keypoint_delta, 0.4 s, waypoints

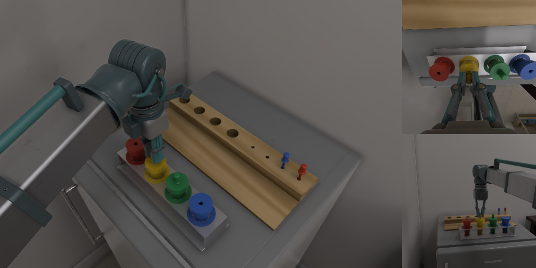R -106 522 422, -1 100 0, 71 1 -71, 12. Camera 652, -1 74 68, 100 1 0

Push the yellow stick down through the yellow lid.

R498512500507500497501500503
